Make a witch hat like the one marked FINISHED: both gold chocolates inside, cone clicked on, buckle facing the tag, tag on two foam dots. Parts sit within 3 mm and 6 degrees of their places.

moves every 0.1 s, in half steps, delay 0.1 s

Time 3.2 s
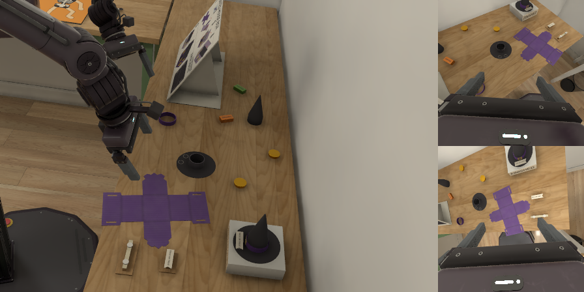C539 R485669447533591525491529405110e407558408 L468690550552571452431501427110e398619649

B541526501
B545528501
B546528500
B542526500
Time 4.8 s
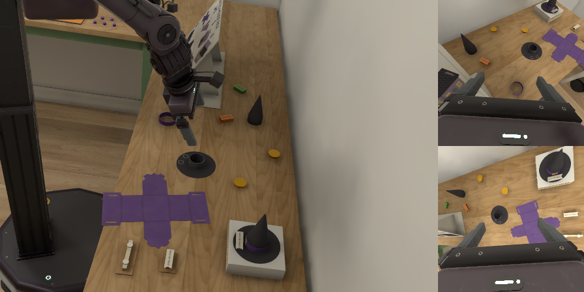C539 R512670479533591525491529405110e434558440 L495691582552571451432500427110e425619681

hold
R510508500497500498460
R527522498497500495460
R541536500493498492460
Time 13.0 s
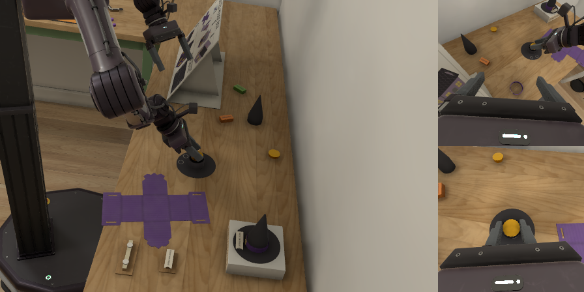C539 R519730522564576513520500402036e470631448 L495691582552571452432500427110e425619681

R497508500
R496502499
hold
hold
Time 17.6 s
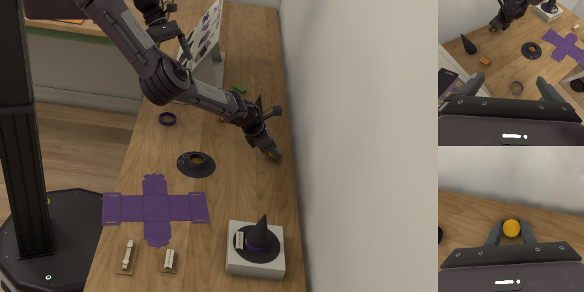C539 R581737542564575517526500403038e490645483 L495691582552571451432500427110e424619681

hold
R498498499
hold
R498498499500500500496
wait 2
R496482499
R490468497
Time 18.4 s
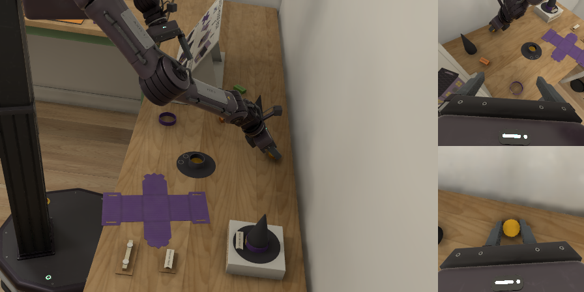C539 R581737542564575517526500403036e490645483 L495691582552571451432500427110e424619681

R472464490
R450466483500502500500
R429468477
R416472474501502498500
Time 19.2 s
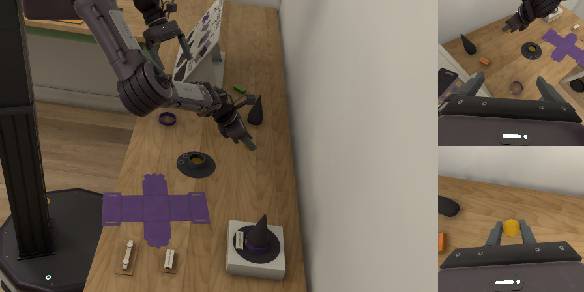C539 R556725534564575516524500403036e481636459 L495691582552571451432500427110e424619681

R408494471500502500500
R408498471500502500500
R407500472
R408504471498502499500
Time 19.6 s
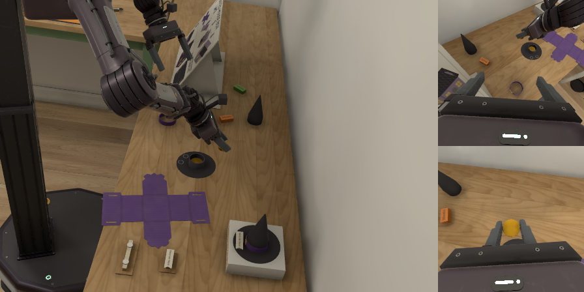C539 R536723528564575515522500403036e474631450 L495691582552571451432500427110e424619681

R419508474
R432508479500502500500
R450506486
R466506491e499502502
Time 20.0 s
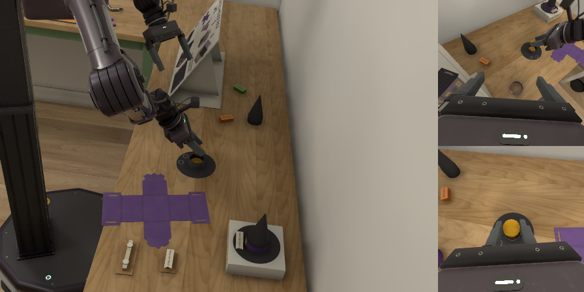C539 R518725522564575514521500402036e469629446 L495691582552571451432500427110e425619681

R483504496
R494500498
hold
hold
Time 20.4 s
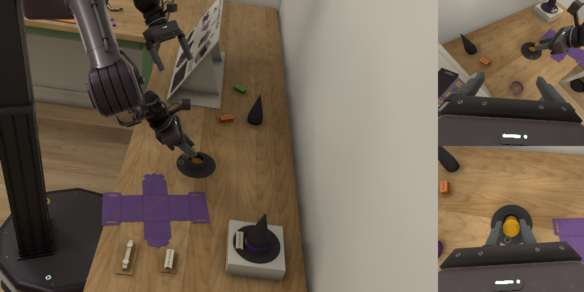C539 R514726521564575513521500402036e469629446 L495691582552571451432500427110e425619681

hold
R499498502
hold
R498498503
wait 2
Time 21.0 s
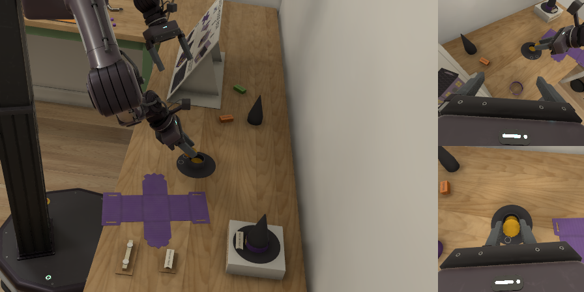C539 R514726521564575513521500402036e469629446 L495691582552571451432500427110e425619681

hold
R510504503501502498500
R521510506
R523516506
R521518506
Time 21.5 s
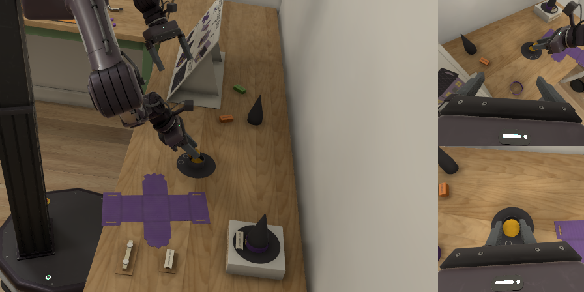C539 R517727522565575513520500402036e469630447 L495691582552571452432500427110e425619681

R510520503
R502518501498500499511
hold
R497502500500500500500
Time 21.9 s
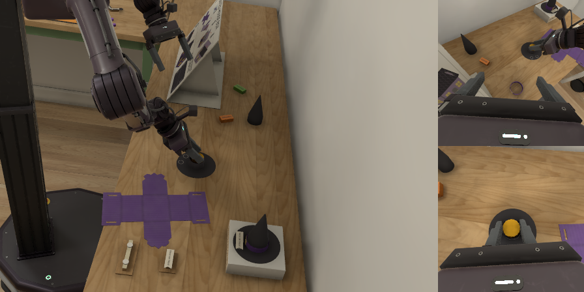C539 R519732522565575513520499402036e470633449 L495691582552571452432500427110e425619681

hold
hold
hold
hold
hold
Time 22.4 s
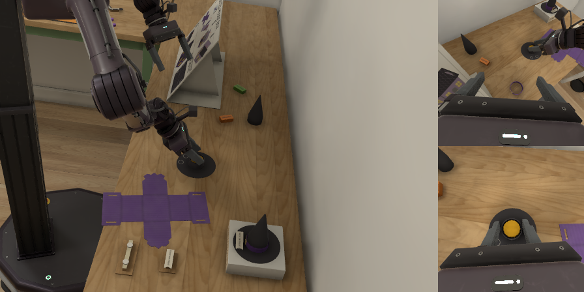C539 R519732522565575513520500402047e470633449 L495691582552571452432500427110e425619681

hold
hold
R497498498
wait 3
R493484499
R490470503500500500528
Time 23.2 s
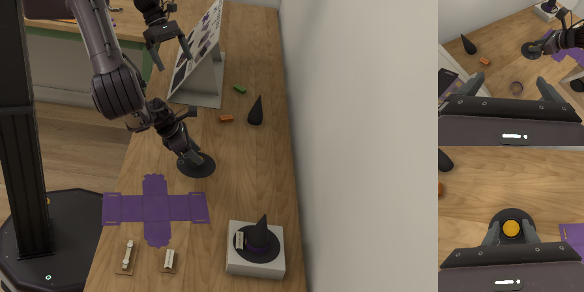C539 R519732522565575513520500402047e470633449 L495691582552571452432500427110e425619681

R497468513500498500500
R512472530501494498500
R527476552500490497500
R540478572500486497500
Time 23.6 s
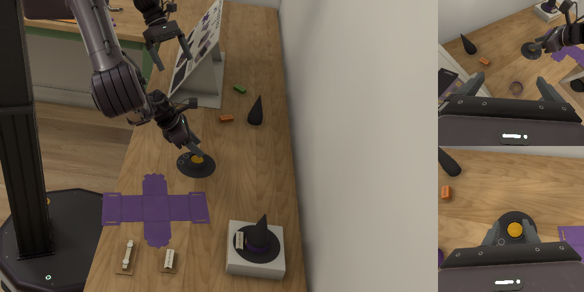C539 R519726525565575515522500402047e471631448 L495691582552571452432500427110e425619681

R548482584501484498500
R551486590501484498500
R553488591501482498500
R553492594502482497500
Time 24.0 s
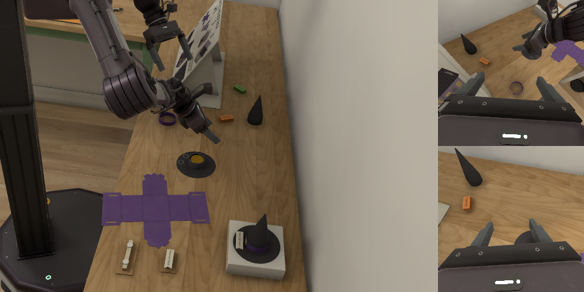C539 R530722543564574522533500406075e476636455 L495691582552571452432500427110e425619681

R552500592502482497500
R551506590501482498500
R546508580501484498500
R538510571501486498500
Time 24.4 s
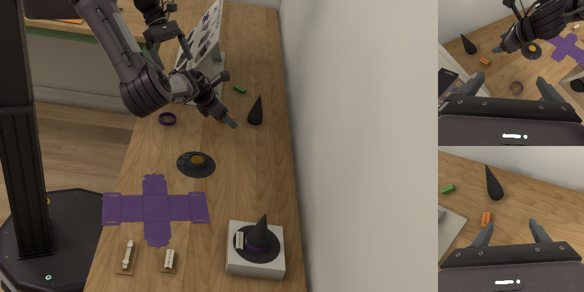C539 R543722563562572532546500411075e483643468 L495691582552571452432500427110e425619681

R529510551501490498500
R518506532501492498500
R506502515
hold
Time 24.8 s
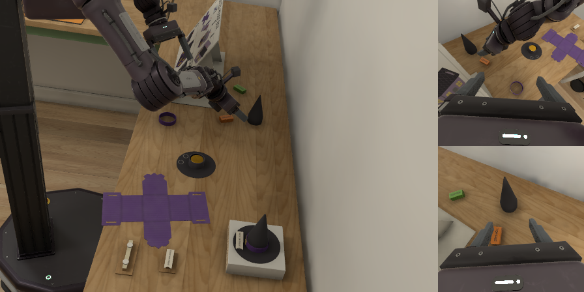C539 R549725575560571537552500415075e486646479 L495691582552571451432500427110e424619681

R498498499
hold
hold
hold
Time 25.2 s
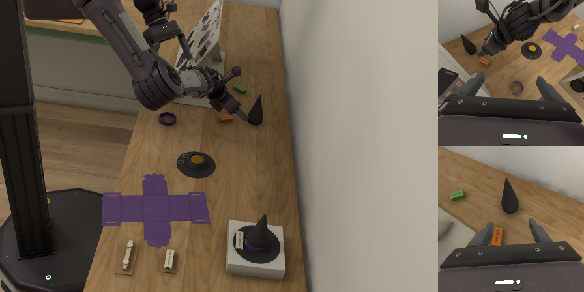C539 R550725576559571538553500415075e487646479 L495691582552571451432500427110e424619681

R509506507500500500494
R522516515
R534526522
R542530528
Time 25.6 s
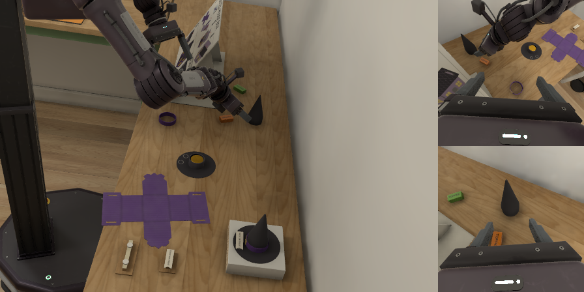C539 R552727577559571538553500415075e487647482 L495691582552571452432500427110e424619681

R542528528
R537524524500500500496
R531520519
R526516516
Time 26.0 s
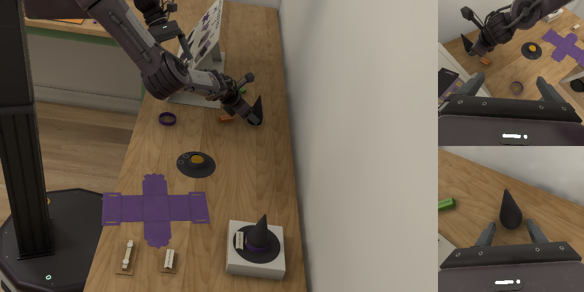C539 R563734584559571538553500415065e489649495 L495691582552571451432500427110e424619681

R521512512
R517510511500500500494
R511504506
R503500500498500499494
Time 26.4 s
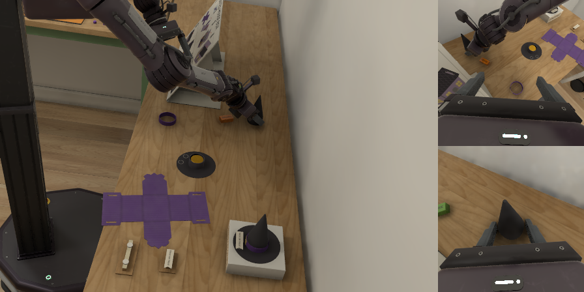C539 R568737587559571538553500415059e490649503 L495691582552571451432500427110e424619681

R500498497
R498498499501500498494
hold
R497498498
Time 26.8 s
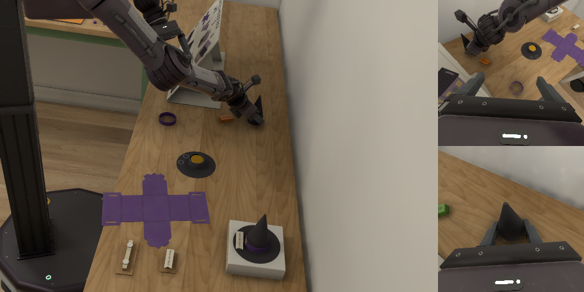C539 R568737587560571537553500415050e490649505 L495691582552571451432500427110e424619681

R497498498500500500494
R497494498
R495480496
R493464492
R480454474501502498500
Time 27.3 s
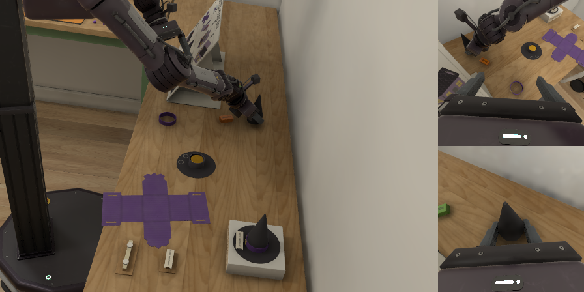C539 R567736587560571537553500415050e491649503 L495691582552571451432500427110e424619681

R462452452502502497500
R444458435504502495500
R436464423505502494500
R431472420505504494500
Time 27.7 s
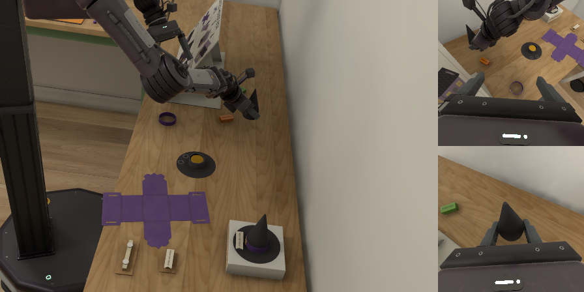C539 R560726578562569538552500415050e489646485 L495691582552571451432500427110e424619681

R431478420503504492500
R431486420503504492500
R430492418502504494500
R430498418503502492500
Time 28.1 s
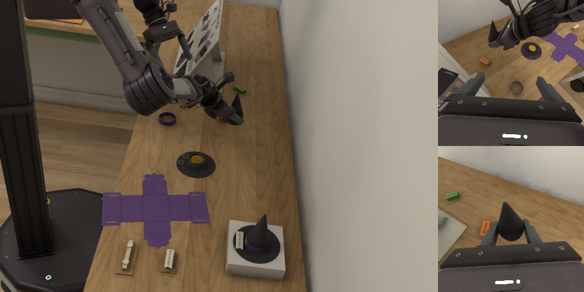C539 R545721560566565538550500413050e482641465 L495691582552571451432500427110e424619681

R431502417503502492500
R431506417503504492500
R430510418503504492500
R430516418503504492500
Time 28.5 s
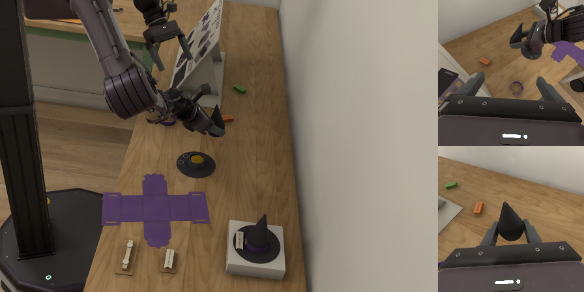C539 R532721545569562538548500412050e474635453 L495691582552571451432500427110e424619681

R433518421503504492500
R438518427503504492500
R446518436
R459516455502502497500
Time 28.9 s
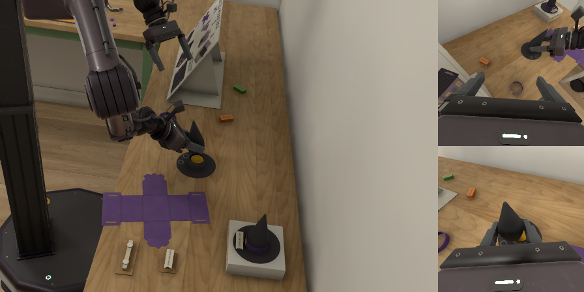C539 R516724525574556537545500411050e467632447 L495691582552571451432500427110e425619681

R472512470
R486506486
hold
hold
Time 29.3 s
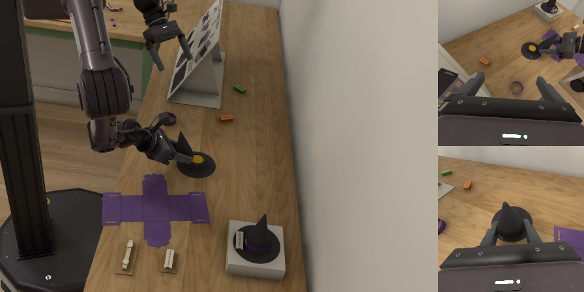C539 R510727517575555537544500410050e464632445 L495691582552571452432500427110e425619681

R512504507500500497500
R526510516
R533510519501500498500
R533508519501500498500
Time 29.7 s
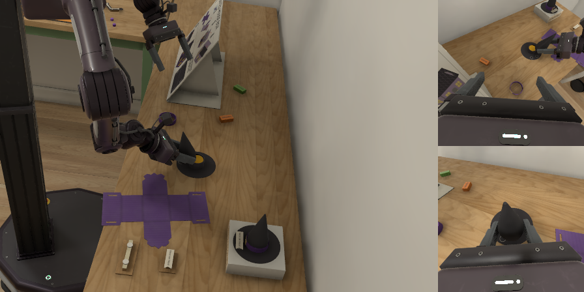C539 R513729519576554537544499410050e465633447 L495691582552571452432500427110e425619681

R527504514
R518500512
R509500505496500505500 L497498500
R502502501494500511500
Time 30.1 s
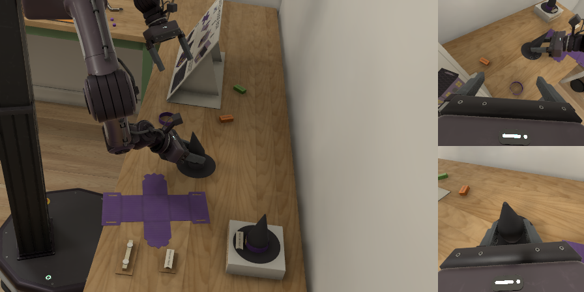C539 R519730522576553538544500410050e466635449 L495691582552571452432500427110e425619681

R499504502492500517500
R500506503491500521500
R502504501489500520500
R500504500492500517500
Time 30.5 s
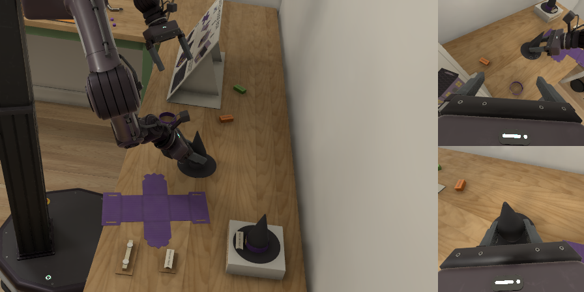C539 R520731523571562535544500410050e468632447 L495691582552571452432500427110e425619681

R497508500495500509500
R497512500498500503500
R497510500
hold
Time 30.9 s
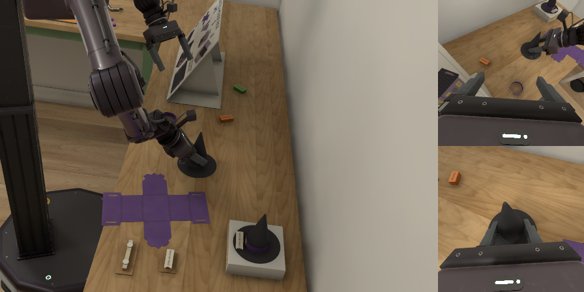C539 R520733523564570531544499410050e469630447 L495691582552571452432500427110e425619681

hold
hold
R497506500
R497512500
R497516500
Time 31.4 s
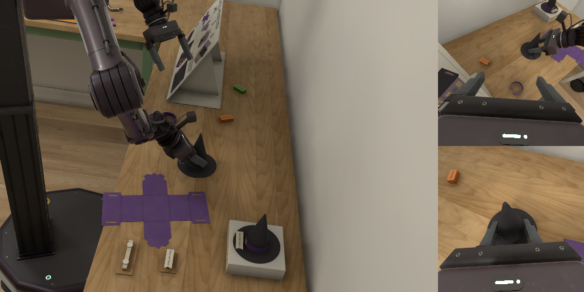C539 R520734523564570531544499410050e469631447 L495691582552571452432500427110e425619681

R499516502e508508509
R499514502
R498516499
R497516500
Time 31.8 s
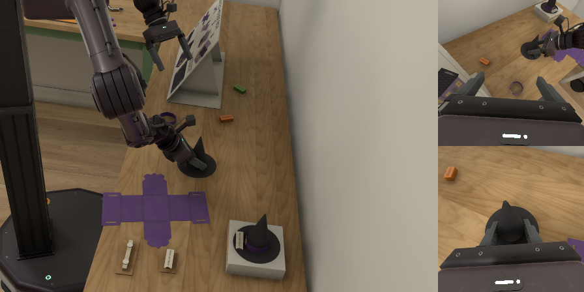C539 R520737523564570531544500410051e470633449 L495691582552571452432500427110e425619681

hold
R497504500
R497496500
R497490500
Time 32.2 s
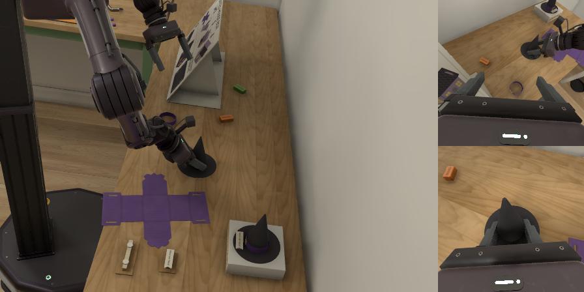C539 R520738523565570531544500410051e470633449 L495691582552571451432500427110e425619681

R497486500
hold
R498494499500500500500
hold
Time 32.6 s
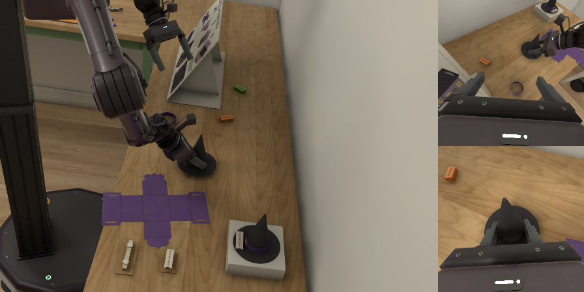C539 R520736523564571531544499410051e470632448 L495691582552571452432500427110e425619681

hold
R499502502
R497506500
R497508500
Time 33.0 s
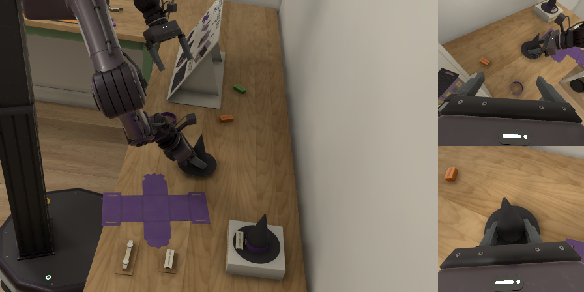C539 R520736523564571531544500410050e470632448 L495691582552571452432500427110e425619681

R497508500500500500516
hold
hold
hold
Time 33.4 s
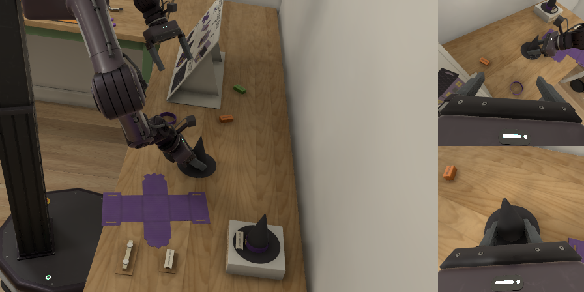C539 R520738523564570531544500410051e470633449 L495691582552571452432500427110e425619681

hold
hold
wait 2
R485492493 L501494518500494500500
R470484486 L503490538500488500500
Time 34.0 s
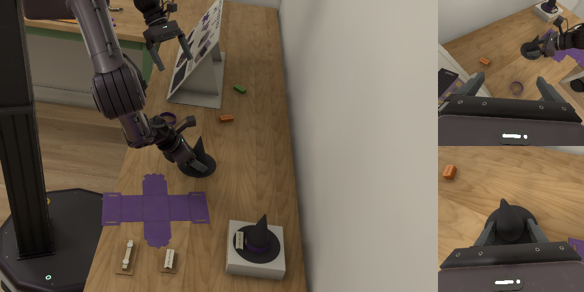C539 R520738523564571531544500410067e470633449 L495691582552571452432500427110e425619681

R453474478 L504486562500482500500
R444468481 L506488582500476500500
R445468495 L508492599500470500500
R453470517500502500506 L510498603500468500500
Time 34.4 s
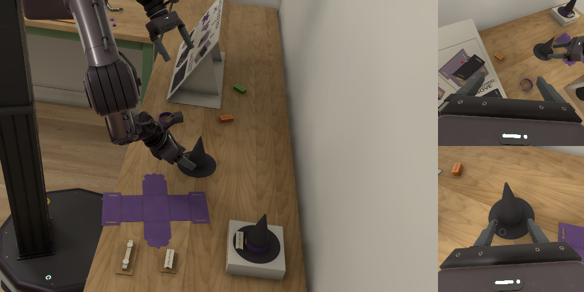C539 R509732519563571531544500410066e468628445 L497688597559571461444500417110e416614684

R464472545499502502500 L510506597501470498500
R470476570498502503500 L510512584501474498500
R470482586 L506512563500482500500
R468486592499504502500 L503508541500488500500
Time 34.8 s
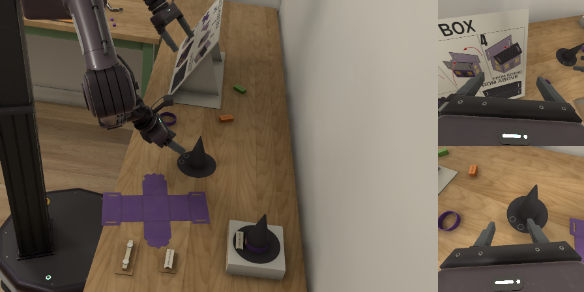C539 R502726530563572530543499410072e467631446 L499690617566571474463500407110e405610686

R466490593500504503500e504568559 L501502518
R466494593499504504500
R466498593498504503500
R466502593499504502500 L498500499
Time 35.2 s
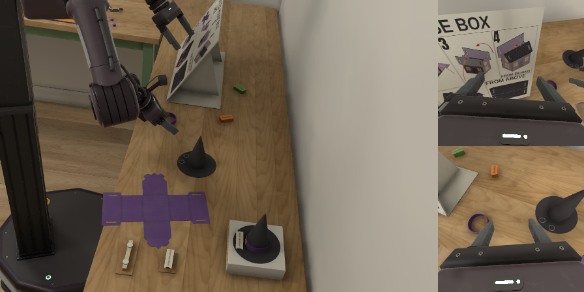C539 R495725551562574527541500409072e467646458 L500691621567571476467500406110e403609686

R470508583500502503500
R474510571500502503500
R480508551499502502500 L497498498500498500500
R487504533
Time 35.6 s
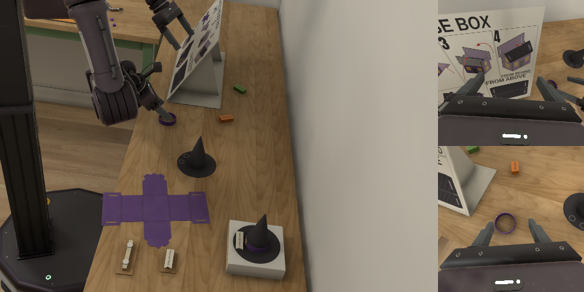C539 R489727569561575525539500408072e464659476 L500691622567571476467500406110e403609686

R493502515
hold
hold
hold
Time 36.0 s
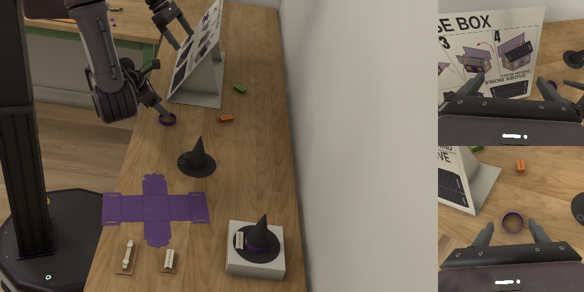C539 R488727572561575525538500408072e463661481 L500691622567571477467500405110e403609686

hold
R500500497 L500498497
R499500494 L501498496
hold
hold
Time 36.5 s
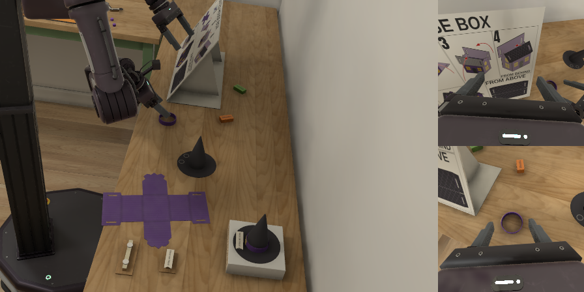C539 R488727572561575525538500408072e463661481 L500691621567571477467500406110e403609686

R498498499
hold
R504504501500502500497
R510514503
R516526505502502501500
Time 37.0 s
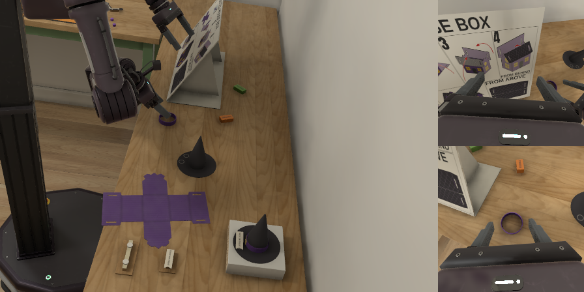C539 R489728572561575524538499407072e463661481 L500690621567571477467500405110e403609686

R519536505502502501497
R516536502500500500497
R509526502
R503516500502500501497
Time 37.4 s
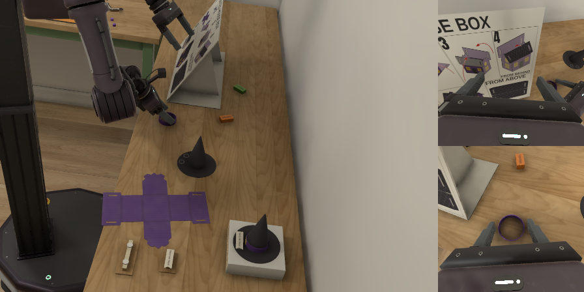C539 R493736574561576524537500407066e462662482 L500691621567571477467500405110e403609686

R500508500
R500502500501500498497
R498500499
R500500497500500500497
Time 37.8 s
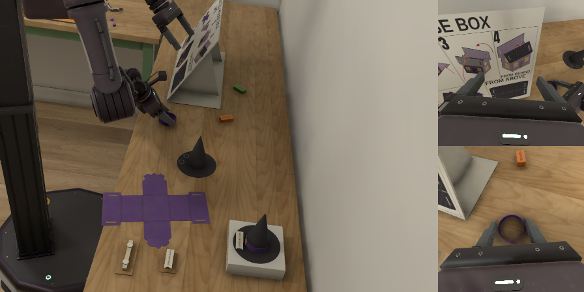C539 R493737574561575525537500407061e462662483 L500691621567571477467500405110e403609686

hold
R500498497500500500497
hold
R497498498500500500497
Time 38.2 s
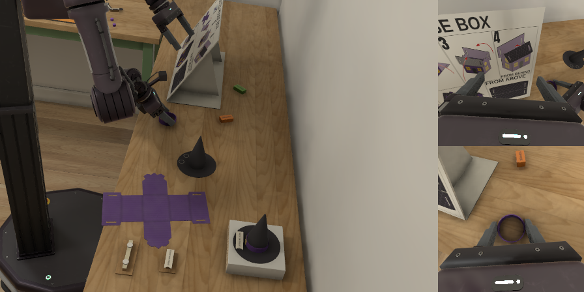C539 R493737574561575524537500407057e462662483 L500691621567571477467500405110e403609686

R497498498500500500497
R498500499500500500497
R498500499500500500497
R500498497500500500497
R500488497500500500497
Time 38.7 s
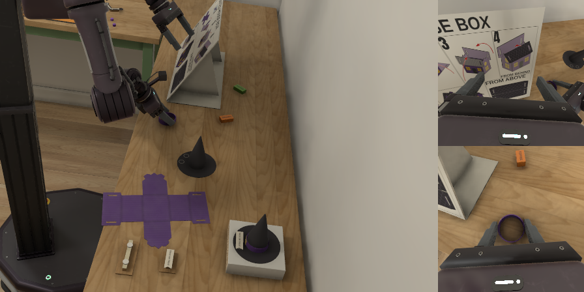C539 R493737574561576524537500407055e462662483 L500691621567571477467500405110e403609686

R500472497500500500497
R502450491501496498497
R508432481501488498497
R512420469500482500497
